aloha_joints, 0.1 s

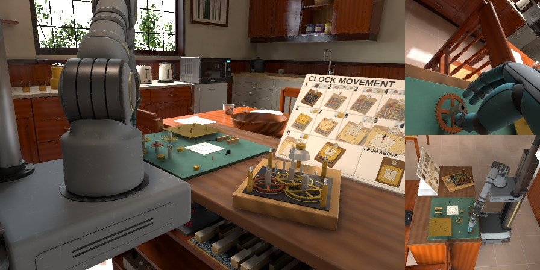R joints -53 46 3 85 -13 11 13, 382 485 60, 2 3 -100, 59 80 4, 22, tips 12 22 105, 20 57 106, 6 56 105. Torso joints 591. Base. Camera -146 -468 323, 66 71 -26, 74 -68 1
[-0.930, 0.797, 0.049, 1.482, -0.222, 0.186, 0.223, 0.27, 0.012, 0.022, 0.105, 0.020, 0.057, 0.106, 0.006, 0.056, 0.105, 0.591, 0.000, 0.000, 0.000]

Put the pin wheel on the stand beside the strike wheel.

[-0.935, 0.823, 0.041, 1.475, -0.223, 0.166, 0.226, 0.27, 0.013, 0.022, 0.105, 0.020, 0.057, 0.106, 0.006, 0.057, 0.105, 0.591, 0.000, 0.000, 0.000]
